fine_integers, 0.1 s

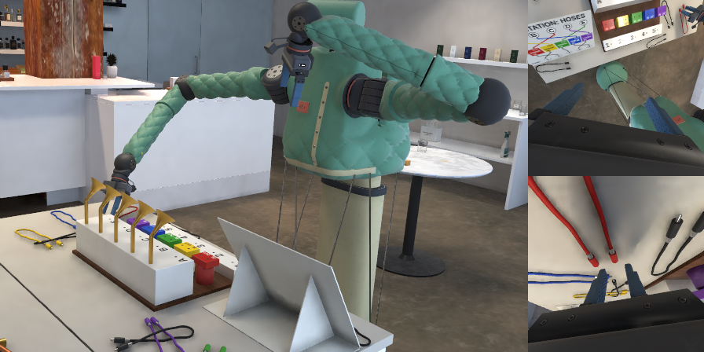R 659 -578 48, 50 27 -82, -48 88 0, 32. L 555 277 619, -15 -32 -94, -44 -83 35, 110. Base. Camera 1687 1410 780, -66 -71 -25, -74 67 6
65938,-57808,4800,-6230,24707,1996,3225,55522,27679,61885,27086,-6635,-942,11000,0,0,0

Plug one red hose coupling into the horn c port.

66017,-57762,2790,-6143,24717,1944,3225,55526,27664,61889,27086,-6635,-943,11000,4,3,-3
